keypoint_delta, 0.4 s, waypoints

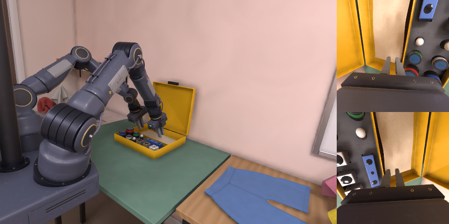R -8 426 1047, 25 91 33, 56 -41 72, 13. L -134 424 1145, 25 91 33, -55 42 -72, 13. Base. Camera 502, 2 27 96, 100 -8 0

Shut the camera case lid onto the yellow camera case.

R495465495496501495496503495 L496465495495504492496506493 B500500500
